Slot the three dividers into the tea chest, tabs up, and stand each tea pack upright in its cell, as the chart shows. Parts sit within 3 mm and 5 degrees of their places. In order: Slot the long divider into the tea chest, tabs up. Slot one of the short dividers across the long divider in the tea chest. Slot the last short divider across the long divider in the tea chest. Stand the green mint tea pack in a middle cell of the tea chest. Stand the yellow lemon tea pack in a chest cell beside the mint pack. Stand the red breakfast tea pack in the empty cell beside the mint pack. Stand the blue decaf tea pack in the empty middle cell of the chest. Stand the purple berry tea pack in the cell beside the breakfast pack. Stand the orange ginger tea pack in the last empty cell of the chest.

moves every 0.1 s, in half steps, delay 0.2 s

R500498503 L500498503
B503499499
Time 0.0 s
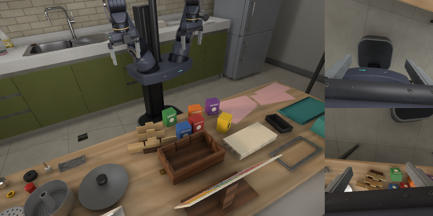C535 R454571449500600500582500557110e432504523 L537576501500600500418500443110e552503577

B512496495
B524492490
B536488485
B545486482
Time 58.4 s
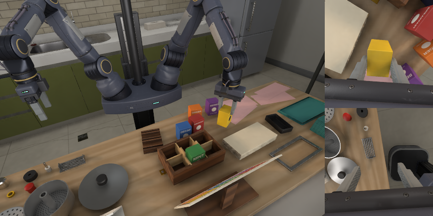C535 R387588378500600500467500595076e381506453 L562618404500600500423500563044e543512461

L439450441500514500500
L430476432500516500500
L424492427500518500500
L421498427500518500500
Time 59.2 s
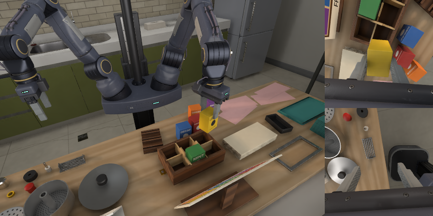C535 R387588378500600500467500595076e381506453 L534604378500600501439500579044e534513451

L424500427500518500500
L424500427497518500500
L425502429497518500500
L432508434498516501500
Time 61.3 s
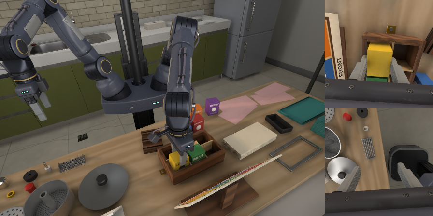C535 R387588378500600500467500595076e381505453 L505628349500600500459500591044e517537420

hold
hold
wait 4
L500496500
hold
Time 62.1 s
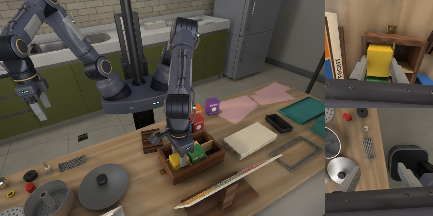C535 R387588378500600500467500595076e381506453 L505629350500600500459500591044e517537420

hold
hold
L501500502499500498510
L501500502500500500509
L501498502500500500500
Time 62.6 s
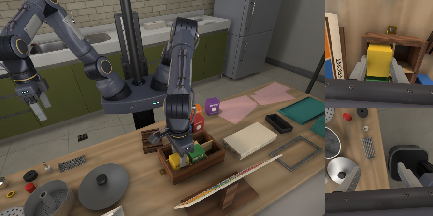C535 R387588378500600500467500595076e381506453 L505629349500600500459500591044e517537420

L501498502
hold
hold
L502486503
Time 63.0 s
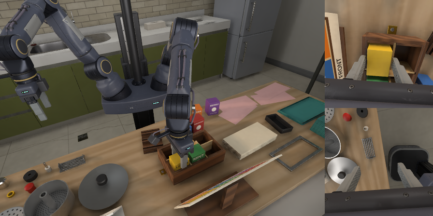C535 R387588378500600500467500595076e381506453 L505629349500600500459500591053e517537420

L502464503
L506448518500500500517
L517450545
L531462570
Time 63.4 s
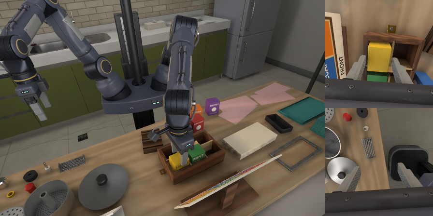C535 R387588378500600500467500595076e381506453 L505623350500600500459500591053e517534422

L539482586
L543494598
L544500603
L544500603
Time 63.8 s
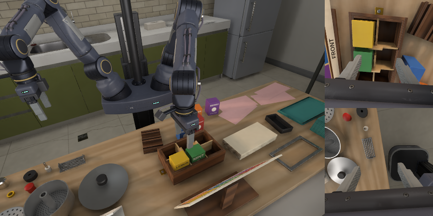C535 R387588378500600500467500595076e381506453 L513618368500600499459501591070e524521436

L544498603
L543498598
L544498600
L537500590
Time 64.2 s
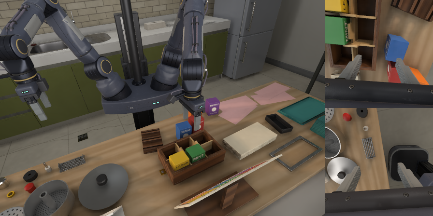C535 R387588378500600500467500595076e381506453 L523618390500600499459501591070e531512452

L530502572
L520502545
L507500520
L502500506
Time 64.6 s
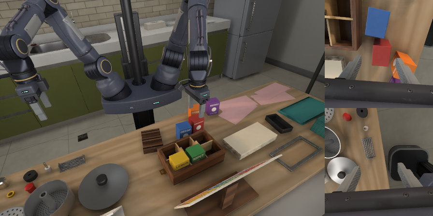C535 R387588378500600500467500595076e381506453 L529618405500600499459501591070e535508462

hold
hold
hold
L500518500
L501540502
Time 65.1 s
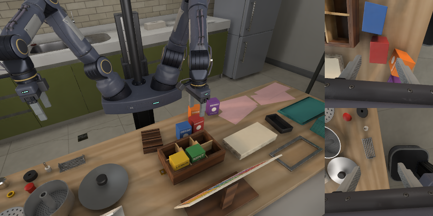C535 R387588378500600500467500595076e381506453 L530619406500600500459500591070e535508464

L501552502
L500552503500500500460
L500538503498500501460
L501522502498500501460
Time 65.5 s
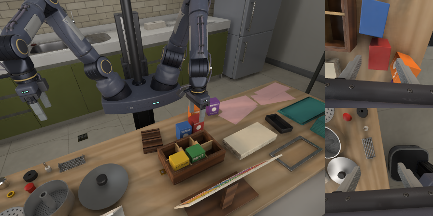C535 R387588378500600500467500595076e381506453 L530627406501600500459500591070e535510459

hold
L500502503500500500460
L500500503500500500460
L500500503500500500490
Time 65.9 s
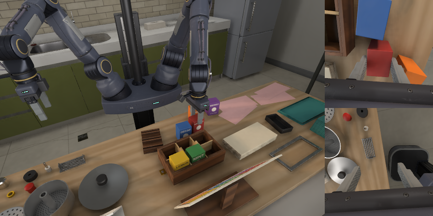C535 R387588378500600500467500595076e381506453 L530632406500600500459500591045e536512454

L501500502500500500490
L501500502500500500490
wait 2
L500474503
L500448503
L500422500
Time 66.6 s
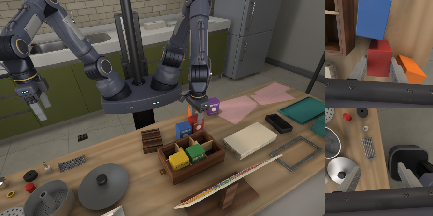C535 R387588378500600500467500595076e381506453 L530630406500600500459500591044e536511456

L503408498
L513406487
L526418472
L546446452
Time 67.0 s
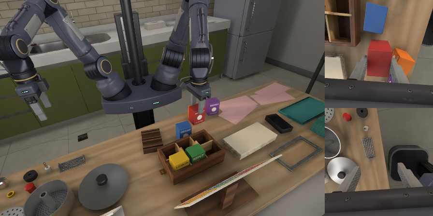C535 R387588378500600500467500595076e381506453 L531612404500600500459500591044e536507468

L558472435
L551490423
L535496415
L509500410
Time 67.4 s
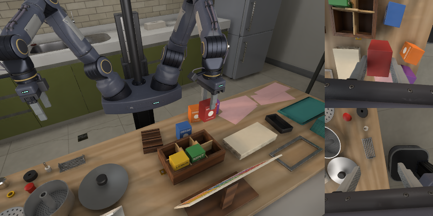C535 R387588378500600500467500595076e381506453 L540604393500600500459500591044e537508464

L485500411
L469504413e474536424
L463512420
L471526446
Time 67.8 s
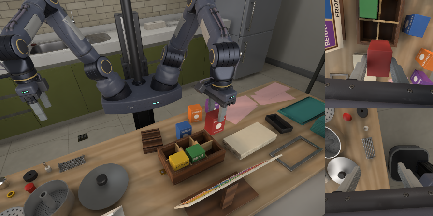C535 R387588378500600500467500595076e381506453 L540604371500600500459499591044e535518444

L487534477
L496522495
hold
L500500503500502500500
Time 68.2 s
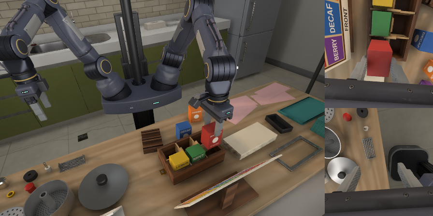C535 R387588378500600500467500595076e381506453 L536610363500600500459500591044e532523436

hold
hold
L504518502498498501500
L507538502
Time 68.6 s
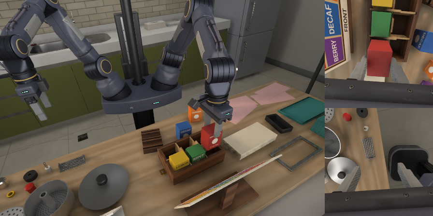C535 R387588378500600500467500595076e381506453 L535610363500600500459500591044e532523436

L505554504500498503500
L502560503
L500556503
L500544503
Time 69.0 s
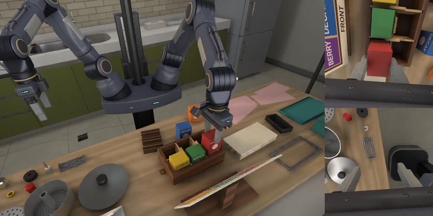C535 R387588378500600500467500595076e381506453 L536621363498600500458500591044e534526433

L500530503
L501518502
L501508502
hold
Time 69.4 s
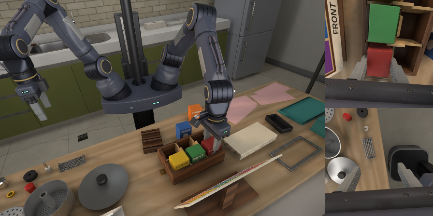C535 R387588378500600500467500595076e381506453 L536628363499600500458500591044e534529431

hold
L500498503500500500510
L500498503500500500509
hold
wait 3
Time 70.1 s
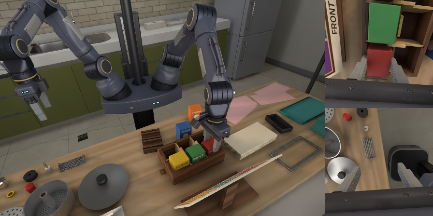C535 R387588378500600500467500595076e381506453 L536629363499600500458500591053e534529430

L501496502
L501476502
L500456503
L493448510500490500500
L486454518500478500529
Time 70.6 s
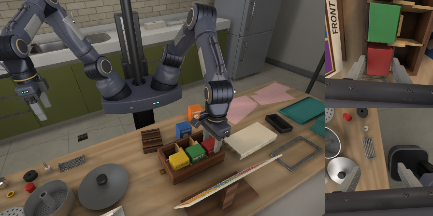C535 R387588378500600500467500595076e381506453 L536626363499600500458500591053e534527432

L484472525500470500500
L481488527500466500500
L482496529500464500500
L480498530500464500500
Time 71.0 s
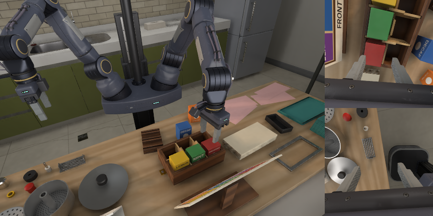C535 R387588378500600500467500595076e381506453 L534618366499600499446500584053e532523436

L482500529500464500500
L481500527502464499500
L481498527502466499500
L479498529500466500500
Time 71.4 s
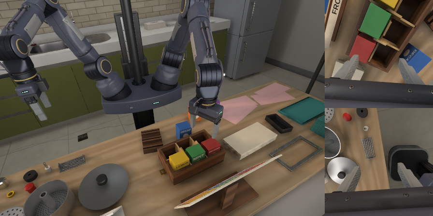C535 R387588378500600500467500595076e381506453 L530618373499600499425500566082e529518440

L480498530500464500500
L480498530500464500500
L481500527500466500500
L481500527500464500500
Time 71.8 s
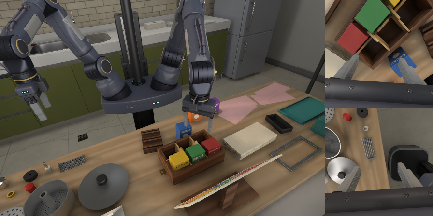C535 R387588378500600500467500595076e381506453 L525618379500600499409500540082e524514445

L482498529500464500500
L480498530500464500500
L480498530501466502500
L481498527501466502500
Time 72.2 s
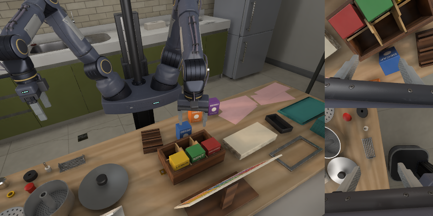C535 R387588378500600500467500595076e381506453 L520618385500600499401500514082e521511448

L481500527500464500500e475490514
L479500529500464500500
L481500527500466500500
L485502524500472500500
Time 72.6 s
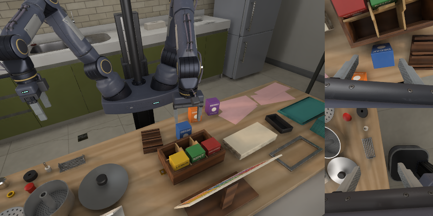C535 R387588378500600500467500595076e381506453 L516618391500600500401500487082e516509452

L492502516500482500500
hold
hold
L501518502
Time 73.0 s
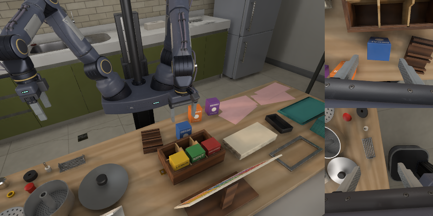C535 R387588378500600500467500595076e381506453 L513619395500600500405500470082e514508454

L501540502
L501552502501500502500
L500550503501500502460
L501538504500498500460
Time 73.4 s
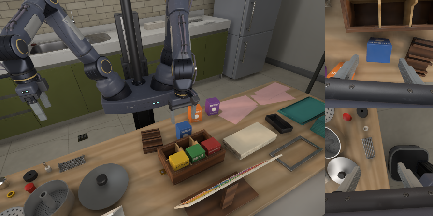C535 R387588378500600500467500595076e381506453 L513623395500600500405500470082e514509451

L501522502500500500460
L501508502500500500460
L501500502500500500460
L501500502500500500490
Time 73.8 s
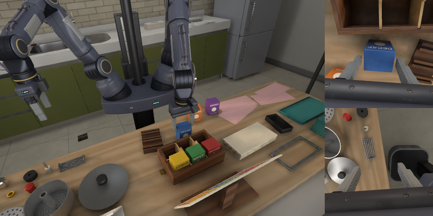C535 R387588378500600500467500595076e381506453 L513631395500600501405500469062e513512445

L501500502500500500490
L501500502500500500490
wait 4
L501476502
L501452502
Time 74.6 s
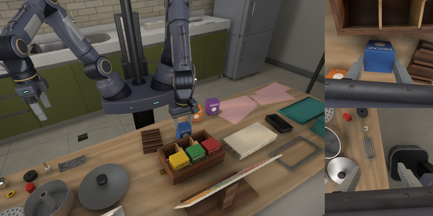C535 R387588378500600500467500595076e381506453 L513632395500600501405500469056e513513444

L500428503
L501414502
L501408489500498500500
L501418472500496500500
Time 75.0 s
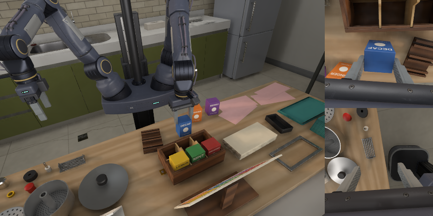C535 R387588378500600500467500595076e381506453 L513620395500600501405500469056e514509451

L501440446500492500500
L501468426500490500500
L503492415500488500500
L502510418498488501500
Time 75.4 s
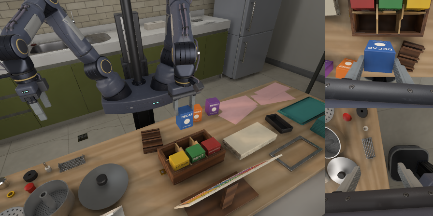C535 R387588378500600500467500595076e381506453 L514604384500600501407500464056e514508452

L501526446
L502534476497498500500
L501522494
hold
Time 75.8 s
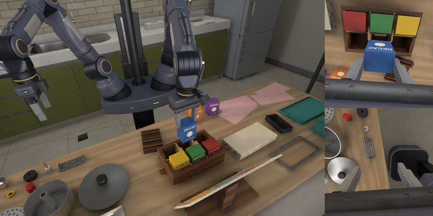C535 R387588377500600500467500594076e381506453 L514608371499600501409500459056e512514442

hold
hold
L501518504499498498500
L501540504e486510485
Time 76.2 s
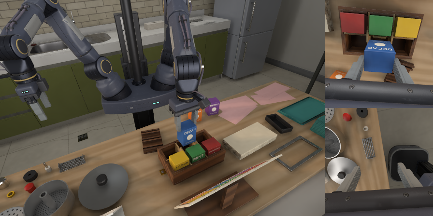C535 R387588378500600500467500595076e381506453 L514610371500600500409500459056e511515441

L501556504
L501560502
L501556502
L500544503
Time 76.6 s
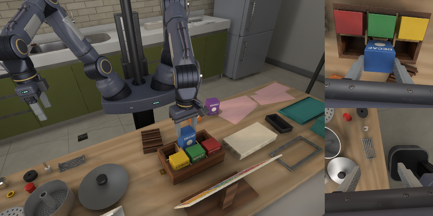C535 R387588378500600500467500595076e381506453 L514619371501600500409500458056e509517438

L501530504
L501518502
L501506502
L501500502
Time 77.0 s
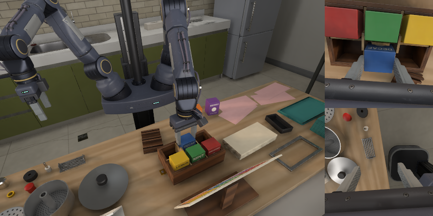C535 R387588378500600500467500595076e381506453 L514628371501600500409500458056e509521433

hold
hold
L501498502500500500510
L501498502500500500509
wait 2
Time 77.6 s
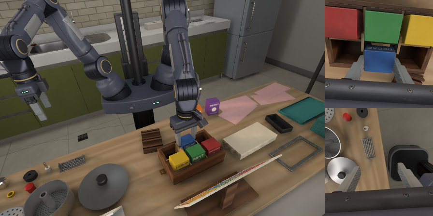C535 R387588378500600500467500595076e381506453 L514629371501600500409500458056e509521433

L500486503
L500464503
L507450512500494500505
L519450531500484500500
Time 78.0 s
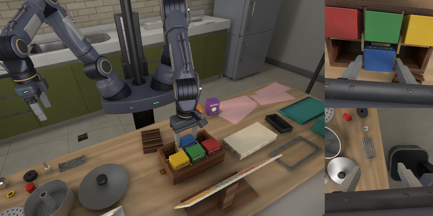C535 R387588378500600500467500595076e381506453 L514628371501600500409500458065e509521433

L531464550500474500500
L538482562500466500500
L540496565500464500500
L542500568500462500500
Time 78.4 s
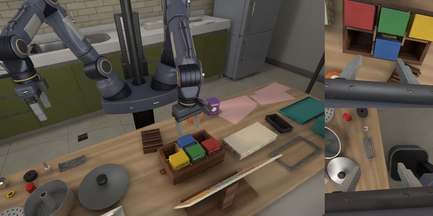C535 R387588378500600500467500595076e381506453 L517618377501600499414500448070e511514441

L541500567500464500500
L542498568500464500500
L541498567500462500500
L542500568500462500500
